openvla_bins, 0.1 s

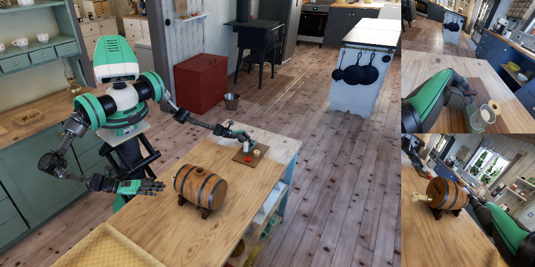R -239 279 1148, 51 70 51, 86 -46 -23, 28, tips 55 104 74, 27 141 100, 5 153 102, -18 145 97, -40 123 85. L 306 62 1622, 69 72 -9, -57 46 -68, 0, tips 15 -37 124, 16 -59 125, 6 -44 71, -10 -40 63, -21 -39 57. Base. Camera 1809, -4 -83 -55

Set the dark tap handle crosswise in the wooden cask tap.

128 128 128 128 128 128 75 128 128 128 128 128 128 128 128 128 128 128 128 128 128 128 127 119 123 128 128 128 0 128 128 128 128 128 128 128 128 128 128 128 128 128 128 128 128 128 128
